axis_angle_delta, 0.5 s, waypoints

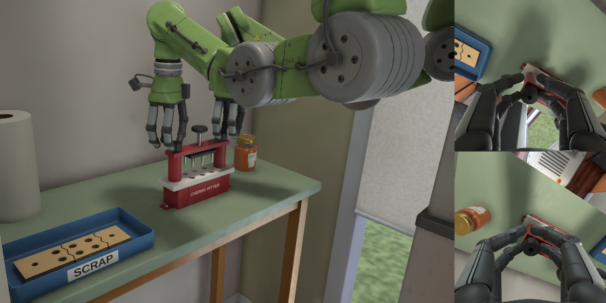R 446 -20 964, 0 0 -100, -48 88 0, 5, tips 18 -13 143, 18 8 142, -18 21 146, -18 -20 146. L 479 141 965, 0 0 -100, 48 -88 0, 19, tips 18 17 146, 18 -18 146, -18 -22 147, -18 21 147. Base. Camera -201 660 1246, 65 -68 -33, -71 -70 6

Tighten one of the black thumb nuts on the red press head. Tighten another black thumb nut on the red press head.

right position: 0.2 -0.1 0.1; rotation: -0.02 0.01 1.00 4.9; gripper: 3.5; thumb: 0.0 -1.2 0.4; index: 0.0 1.8 0.4; middle: 0.0 0.5 0.1; ring: 0.0 -0.6 0.0
left position: 0.0 0.1 0.0; rotation: 0.00 0.02 1.00 4.9; gripper: 3.5; thumb: 0.0 0.8 0.2; index: 0.0 -0.8 0.1; middle: 0.0 -0.3 0.0; ring: 0.0 0.4 0.0
base: 0.0 0.0 0.0
